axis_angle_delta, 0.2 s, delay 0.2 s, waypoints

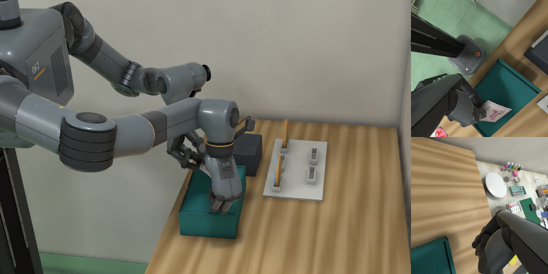R 528 -86 934, -36 28 -89, 47 -77 -43, 0, tips 23 43 81, 23 47 124, 6 44 75, -13 40 67. L 460 81 937, 70 -26 -66, 68 -1 73, 0, tips 16 -39 123, 24 -50 125, 6 -53 124, -14 -43 56. Base. Camera 727 -1244 1781, -16 85 -50, 99 16 -4

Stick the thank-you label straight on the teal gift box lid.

right position: 0.0 6.1 -1.0; rotation: -0.20 -0.85 0.50 0.5; thumb: 0.0 0.1 0.0; index: 0.0 0.1 0.0; middle: 0.0 0.1 0.0; ring: 0.0 0.0 0.0
left position: 0.0 0.0 -2.5; rotation: -0.88 -0.06 0.47 4.4; thumb: 0.2 -1.3 -0.5; index: -0.1 0.7 -0.3; middle: 0.0 0.3 -0.2; ring: 0.0 0.1 0.0
base: 0.0 0.0 0.0
